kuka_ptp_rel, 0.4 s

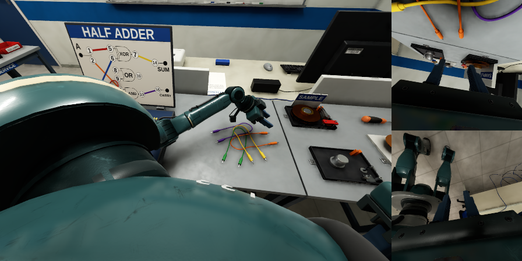R joints 110 37 -93 128 -55 97 -121, 254 -133 270, -28 -17 -94, 53 -85 -1, 30. L joints 33 24 -24 81 66 -58 139, 612 134 91, 51 -65 -57, 79 61 0, 50. Torso joints 411. Base. Head 45 50. Camera 84 54 535, 46 45 -77, 70 -71 0

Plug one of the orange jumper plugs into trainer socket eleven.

L: PTP_REL {A1 -0.85, A2 -1.17, A3 -0.25, A4 -0.87, A5 -2.89, A6 2.51, A7 1.83}
